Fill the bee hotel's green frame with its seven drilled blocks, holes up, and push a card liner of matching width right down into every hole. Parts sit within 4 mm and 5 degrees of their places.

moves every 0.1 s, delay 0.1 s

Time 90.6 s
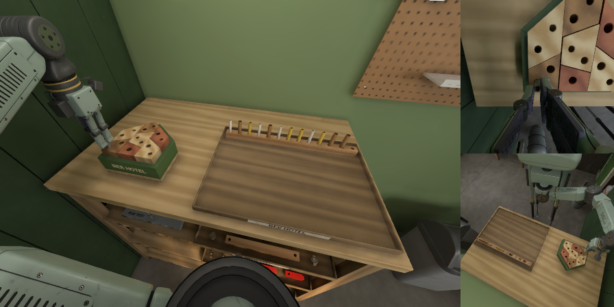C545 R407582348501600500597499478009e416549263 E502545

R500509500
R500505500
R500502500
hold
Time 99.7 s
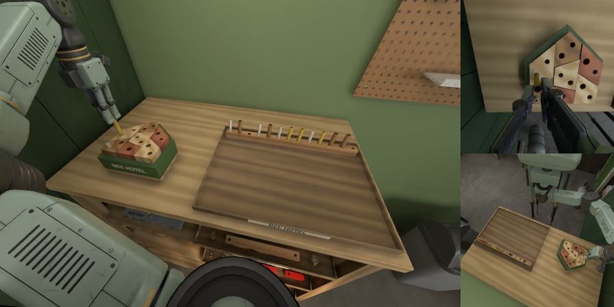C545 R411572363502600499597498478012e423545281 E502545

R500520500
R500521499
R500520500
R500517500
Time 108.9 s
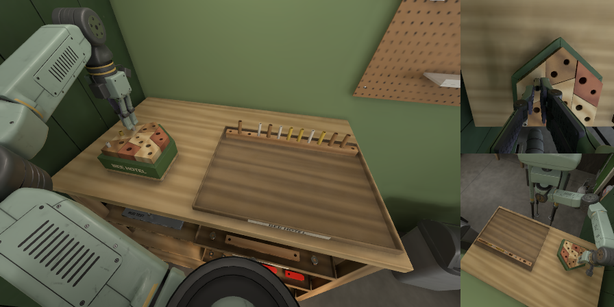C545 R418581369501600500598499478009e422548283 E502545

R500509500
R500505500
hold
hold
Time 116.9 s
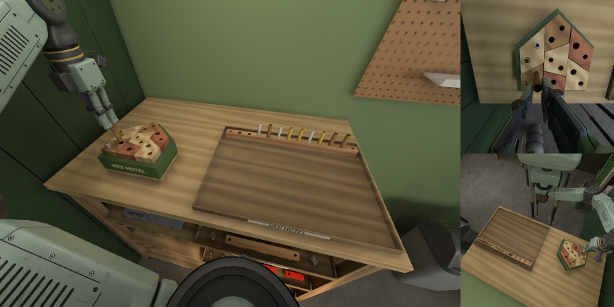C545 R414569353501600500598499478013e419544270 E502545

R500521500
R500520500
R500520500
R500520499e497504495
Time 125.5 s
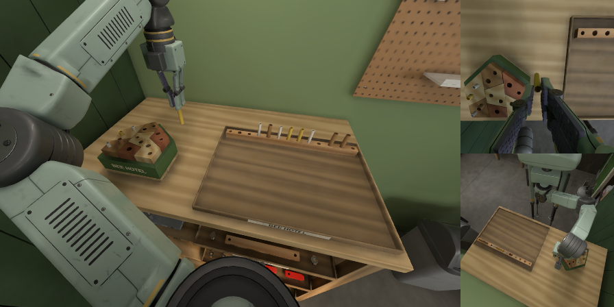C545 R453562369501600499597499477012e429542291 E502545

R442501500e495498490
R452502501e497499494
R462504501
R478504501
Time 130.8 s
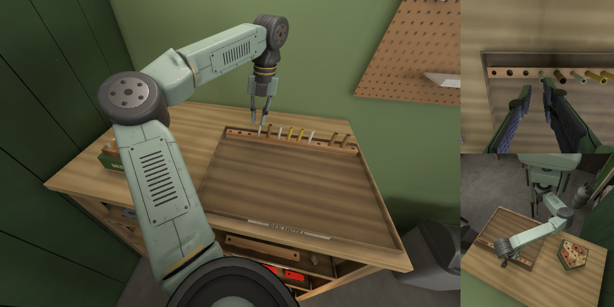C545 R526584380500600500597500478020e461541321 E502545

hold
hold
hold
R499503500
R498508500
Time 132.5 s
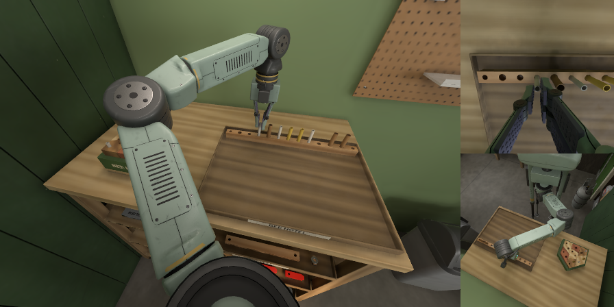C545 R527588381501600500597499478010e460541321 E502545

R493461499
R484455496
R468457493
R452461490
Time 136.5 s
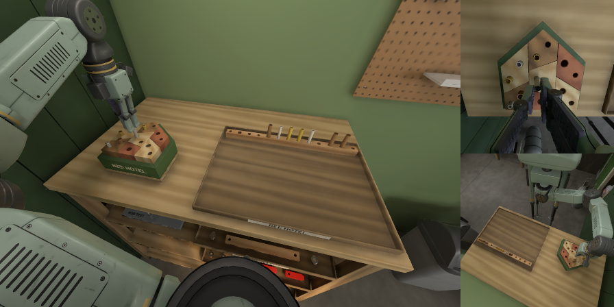C545 R425577359500600500597500478009e420546274 E502545

R501518500
R501514500
R500509500
R500505500
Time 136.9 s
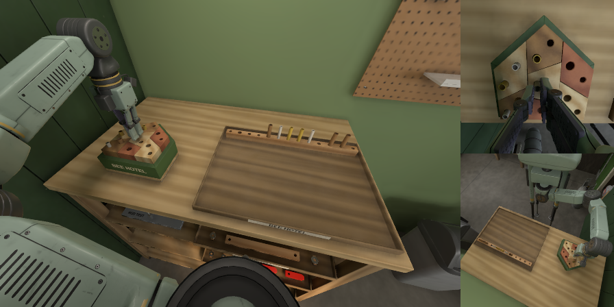C545 R425584359500600500597500478009e419548273 E502545

R501502500
hold
hold
R501501500499500499505
hold
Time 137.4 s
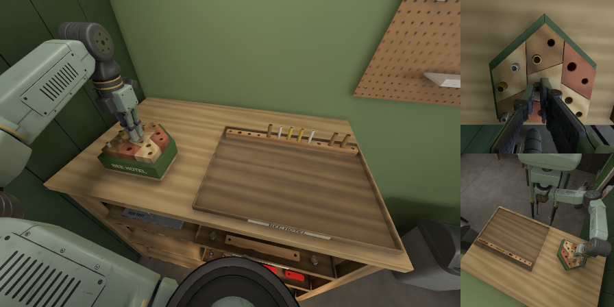C545 R425584360500600500598500478009e418549273 E502545

hold
hold
R499498500
R499494500
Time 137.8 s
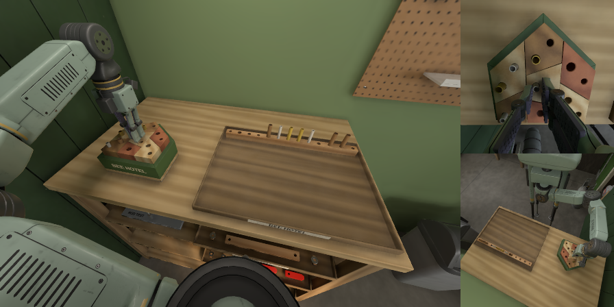C545 R425584359501600499597499478015e418549273 E502545

R503487501
R509479502
R521478504
R536486506
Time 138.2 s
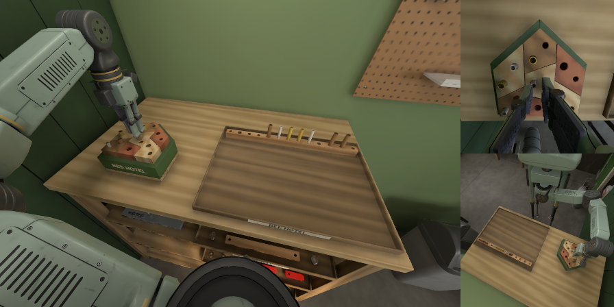C545 R429577360501600499598498478015e421545275 E502545

R550494509500500501510
R559498510
R563499511
R563499511
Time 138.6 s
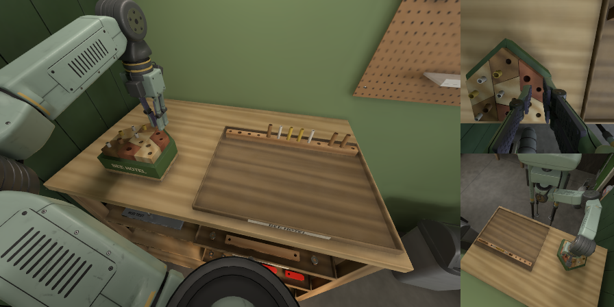C545 R451576364500600499598500478024e425541282 E502545

R563500511
R564500511
R563500511
R562499511
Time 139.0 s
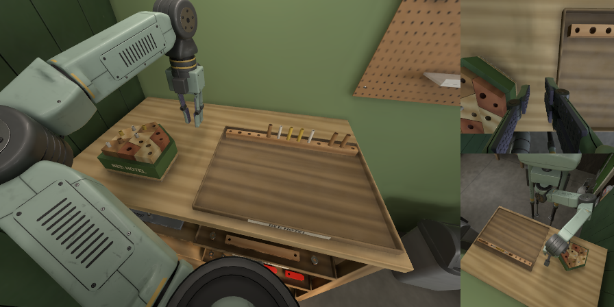C545 R477576368500600499598500478025e433538294 E502545

R564499511
R563499511
R564501511e531507538
R562502511e532510537
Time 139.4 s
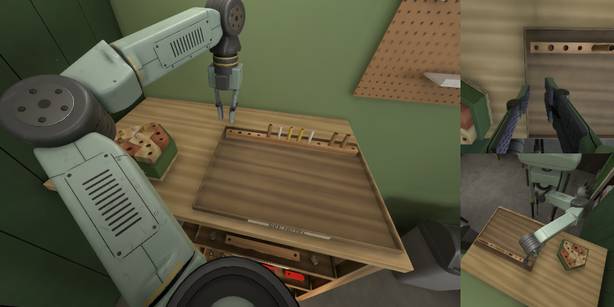C545 R503575373500600499598500478025e446537308 E502545

R563508511e536508534
R561516511
R554521509
R544520508
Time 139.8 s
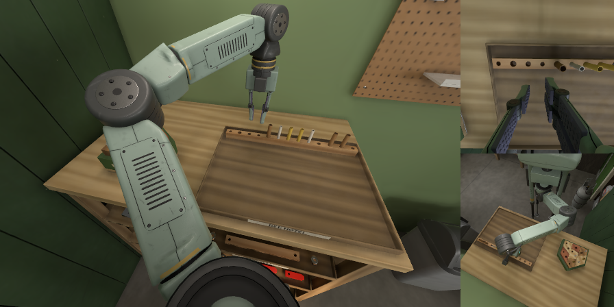C545 R528581377500600499598500478025e461539320 E502545

R529514505
R516507503
R506502502
R502500501
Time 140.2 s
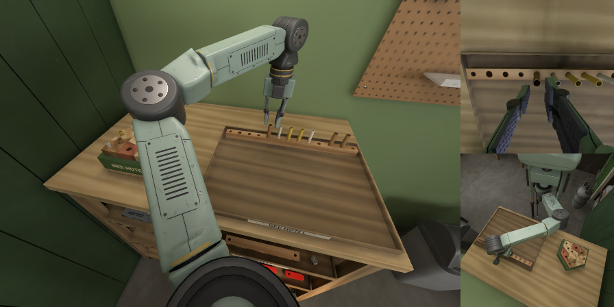C545 R537585379500600499598499478025e467541324 E502545

hold
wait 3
R499500499
hold
hold
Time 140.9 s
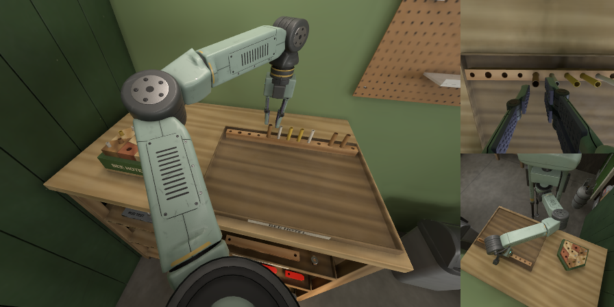C545 R536585378501600499598499478025e466541324 E502545

hold
R499504501
R499508501
R499511500
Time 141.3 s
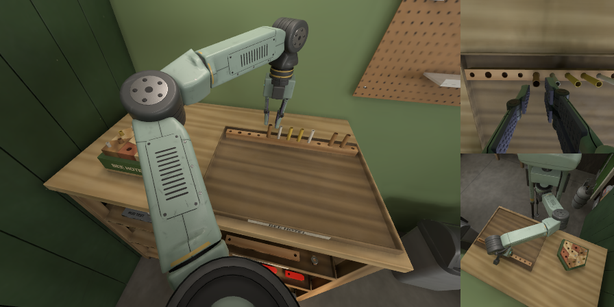C545 R536586379501600499598499478025e466542324 E502545

R500511500
R500509500
R500505500500500500486
R500502500
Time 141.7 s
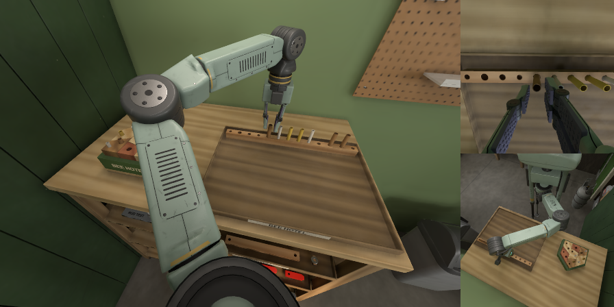C545 R536590378501600499598499478024e465543324 E502545

hold
hold
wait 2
R500499500500500500496
R500497500
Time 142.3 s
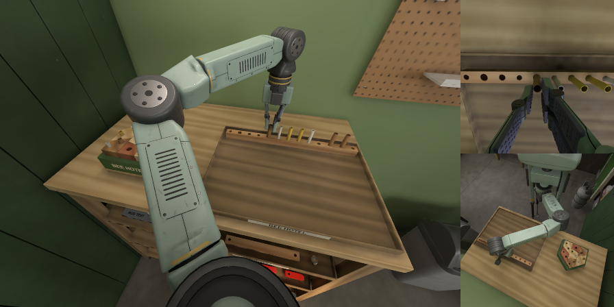C545 R536590378501600499598499478014e465543324 E502545

R500493500
R500483500
R499472500
R493462498
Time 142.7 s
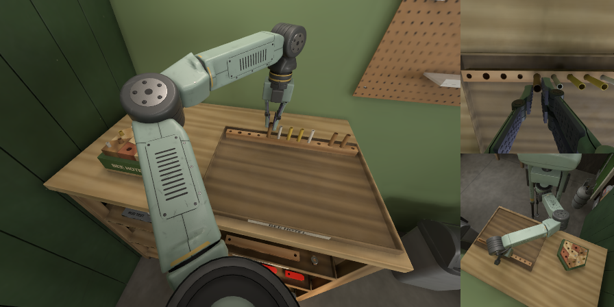C545 R536585379501600499598499478013e466540323 E502545

R484456495
R468456491
R455461486
R443472483
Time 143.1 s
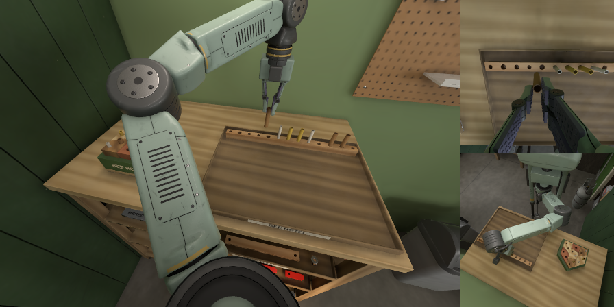C545 R527568376501600500598499478013e461533317 E502545

R438484481
R436494480
R438499481
R437501480
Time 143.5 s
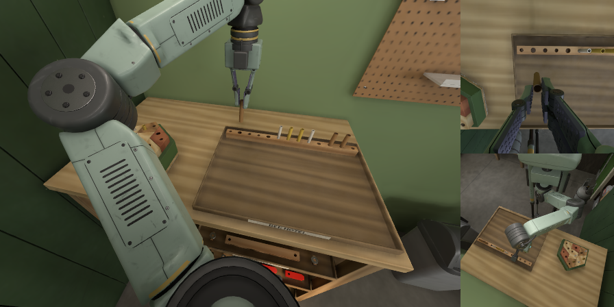C545 R502561368501600500598499478013e444533303 E502545

R436502480
R436501480
R436501480
R435501480
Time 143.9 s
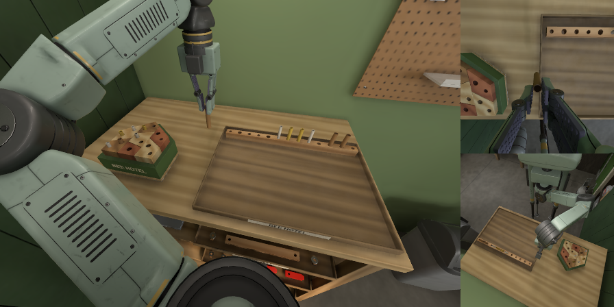C545 R476562360501600500598499478013e430537288 E502545

R436501481
R437501481e483504463
R437501481e487500463
R437501480e489501466
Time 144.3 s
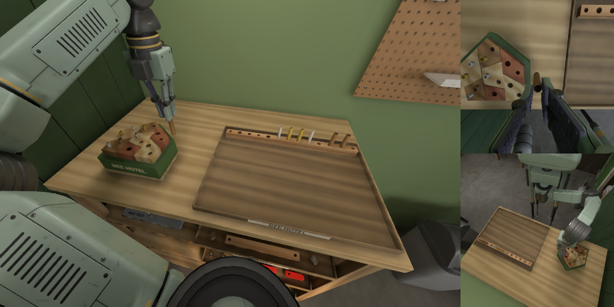C545 R450562352501600499597499478013e423539273 E502545

R442501482e490505473
R452503485e494502478
R462505488e496501483
R477504493
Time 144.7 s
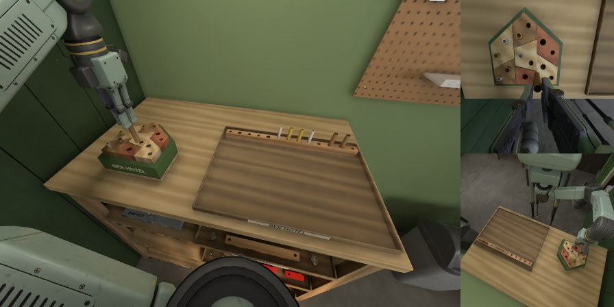C545 R428563345501600499598499478013e420541264 E502545

R488502497
hold
hold
hold
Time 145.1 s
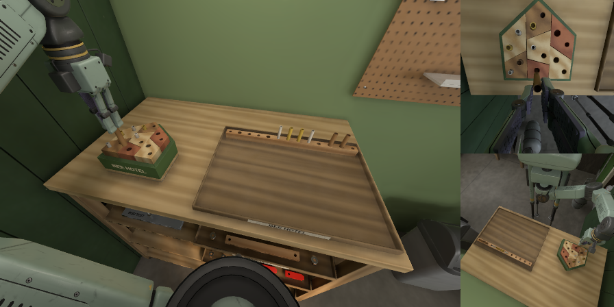C545 R423564344500600499598499478013e419541263 E502545

hold
hold
hold
R500501501
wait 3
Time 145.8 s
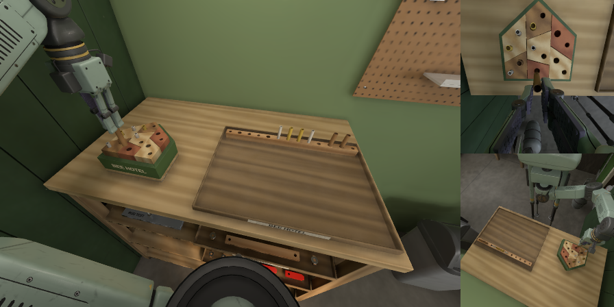C545 R423564344500600499598499478013e419541263 E502545

R501500501501500499500
R501501502
R500503502500500499500
R500506502
R500510501
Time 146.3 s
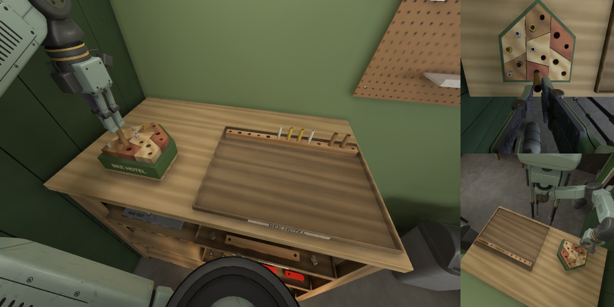C545 R423565345502600500597498478013e419542263 E502545

R501514500
R500517500
R500519500
R500520500e498503492
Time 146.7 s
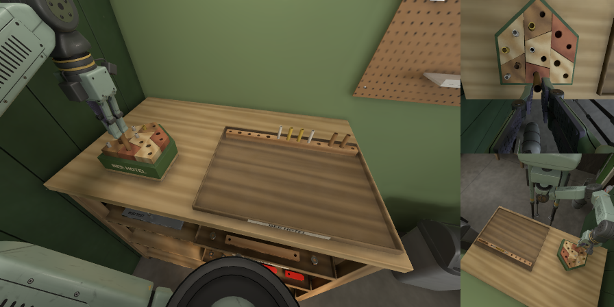C545 R424570345502600500598498478013e417545262 E502545

R500521500e500497490
R500520500e499500492
R500520499e497505494
R500518500
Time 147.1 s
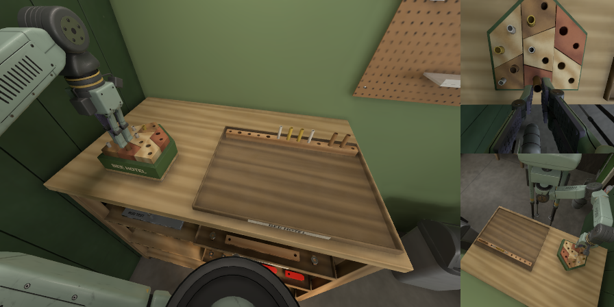C545 R424579345502600500598498478013e417546259 E502545

R501514500
R501509500
R500505500
hold
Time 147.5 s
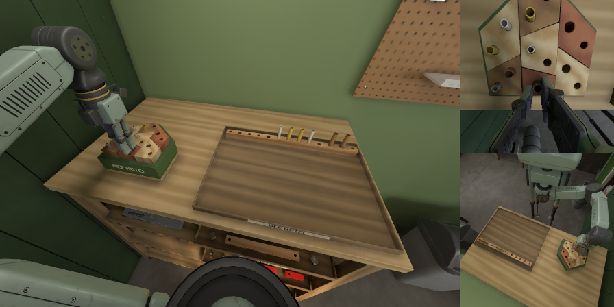C545 R424584345502600500598498478013e416548258 E502545

hold
R500500500500500500510
R500500500500500500505
hold
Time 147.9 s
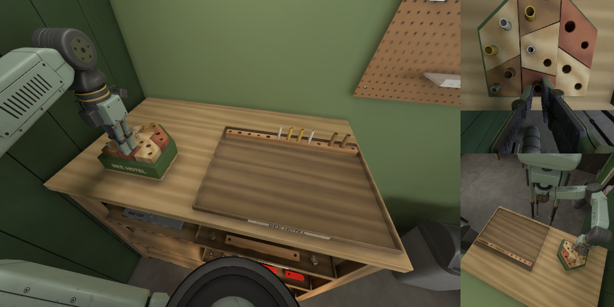C545 R424584345502600500597498478017e416548258 E502545

R500500499
hold
R500497500
R501491501
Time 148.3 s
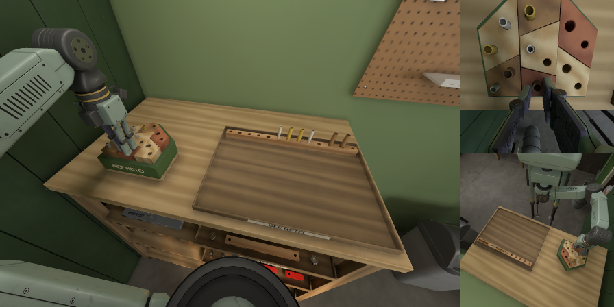C545 R424584345502600500598498478018e416548258 E502545

R506483502
R514478504
R529482508
R543490511
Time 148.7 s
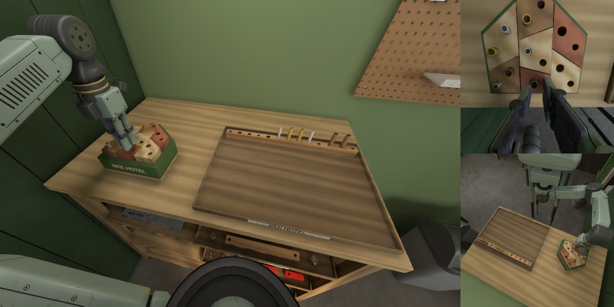C545 R427577346502600500598498478018e418543261 E502545

R555496514
R559498516
R562499517
R562500516
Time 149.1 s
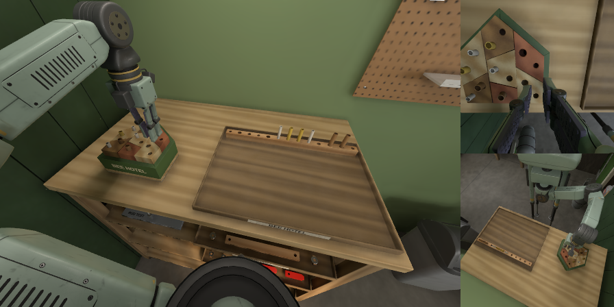C545 R450576352501600500598499478018e422539271 E502545

R561500516
R562500516e517497538
R562500516e518504542
R562500516e522501542
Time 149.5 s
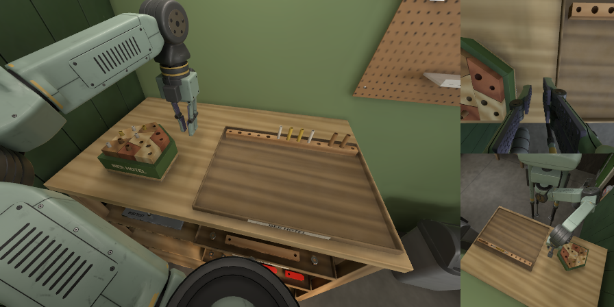C545 R475576358501600499598499478018e429537286 E502545

R562499516500500500500e528496540
R560499516e529503543
R561500516e532507544
R562501517
